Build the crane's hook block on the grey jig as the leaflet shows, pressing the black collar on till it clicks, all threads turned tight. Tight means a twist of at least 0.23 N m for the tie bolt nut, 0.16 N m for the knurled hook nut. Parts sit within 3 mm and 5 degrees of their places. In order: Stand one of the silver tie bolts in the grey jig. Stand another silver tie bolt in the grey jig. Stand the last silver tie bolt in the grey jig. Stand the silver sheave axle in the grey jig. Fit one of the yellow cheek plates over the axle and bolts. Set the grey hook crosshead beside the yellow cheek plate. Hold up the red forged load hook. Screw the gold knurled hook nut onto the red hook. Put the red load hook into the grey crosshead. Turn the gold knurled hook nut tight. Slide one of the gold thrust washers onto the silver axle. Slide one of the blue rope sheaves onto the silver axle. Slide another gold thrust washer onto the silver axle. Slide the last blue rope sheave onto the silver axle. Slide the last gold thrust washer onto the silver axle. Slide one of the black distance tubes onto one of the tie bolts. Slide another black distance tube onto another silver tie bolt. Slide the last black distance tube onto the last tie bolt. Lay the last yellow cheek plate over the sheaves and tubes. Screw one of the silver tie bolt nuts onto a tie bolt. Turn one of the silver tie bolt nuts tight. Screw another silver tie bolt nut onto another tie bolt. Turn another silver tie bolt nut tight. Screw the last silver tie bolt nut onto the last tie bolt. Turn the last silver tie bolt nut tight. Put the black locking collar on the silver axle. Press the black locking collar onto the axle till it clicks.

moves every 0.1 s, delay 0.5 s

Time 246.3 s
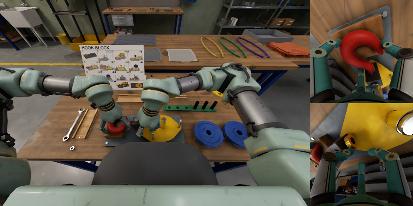C550 R486616302479598500549510414039t500472647i524514647m476514647e565561323 L452622310502600498483502599095t500557646i550471646m456473647e384549300 E500550

R504513514t500489504 Lt501476497i469521493
R502506509t500491503 Lt501476497
R501494503t500495502 Lt501477498
R500486485t500498501 Lt501477498
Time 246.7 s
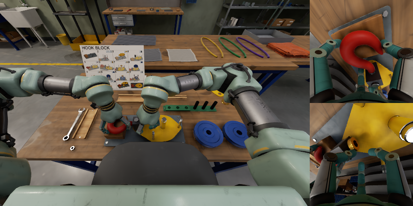C550 R486616306479598500550511414035t500479644i524514647m476514647e566561323 L452622310502600498483502599095t500557646i550471646m456473647e384549300 E500550

R501484468t500503500 Lt501477498
R501494466t500505499 Lt501476498
R501504477t500505499 Lt501476497
R501506494 Lt501476497
